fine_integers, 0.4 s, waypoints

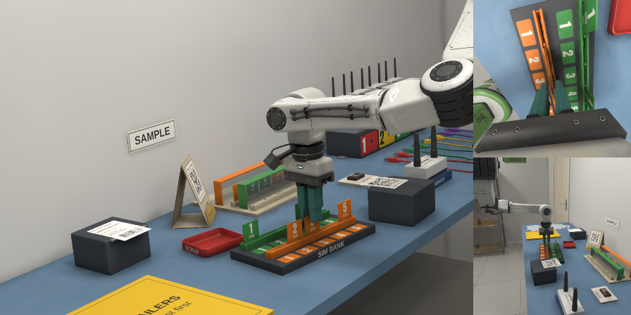R 550 349 75, 0 0 -100, 100 4 0, 16. Base. Camera -553 1436 607, 75 -61 -25, -65 -76 -8
54994,34869,7507,21793,22608,-5,1558,0,0,0

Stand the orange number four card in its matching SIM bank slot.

58199,33985,12366,21678,22721,19,958,17,-8,0
